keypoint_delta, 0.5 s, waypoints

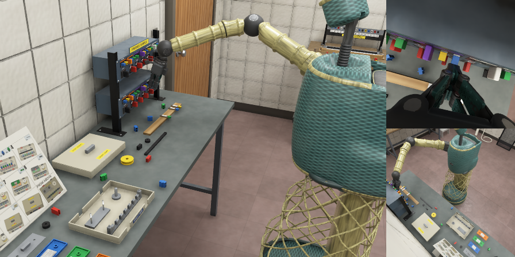R -194 806 2047, -30 95 11, 34 0 94, 0. Base. Camera 1851, 2 46 89, 100 -4 0

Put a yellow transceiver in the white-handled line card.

R564524501488499478505499525 B501500501
